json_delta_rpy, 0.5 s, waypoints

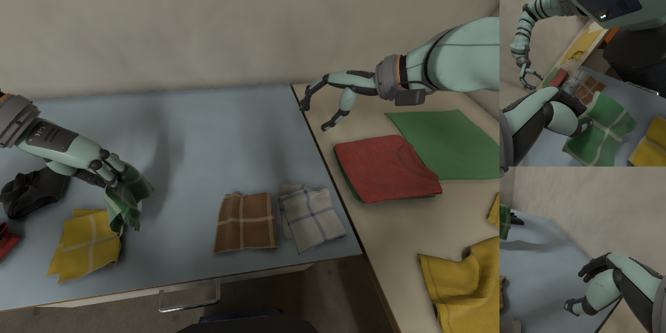R 527 -169 299, -5 38 -92, 82 54 17, 43, tips 13 11 104, 18 67 105, 3 67 105. L 410 199 278, 0 -1 -100, 9 100 -1, 0, tips 14 -36 103, 18 -48 105, 3 -47 105. Base. Head -5 38. Camera 227 -7 566, 57 -7 -82, -8 -100 3

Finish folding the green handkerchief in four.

{"right": {"position": {"x": 0.2, "y": -0.2, "z": -0.1}, "rotation": {"roll": 0.1, "pitch": 0.0, "yaw": -0.1}, "grip": 0.54, "thumb": {"thumb_x": 0.1, "thumb_y": -0.1, "thumb_z": 0.0}, "index": {"index_x": -0.1, "index_y": -0.5, "index_z": 0.0}, "middle": {"middle_x": 0.0, "middle_y": -0.1, "middle_z": 0.0}}, "left": {"position": {"x": -10.0, "y": 4.5, "z": -18.8}, "rotation": {"roll": 1.1, "pitch": 0.2, "yaw": -0.6}, "thumb": {"thumb_x": 3.2, "thumb_y": -25.5, "thumb_z": -14.4}, "index": {"index_x": -1.4, "index_y": 21.4, "index_z": -10.3}, "middle": {"middle_x": 0.7, "middle_y": 8.9, "middle_z": -4.4}}, "base": {"forward": -0.1, "left": -0.1, "turn_left": 0.0}}
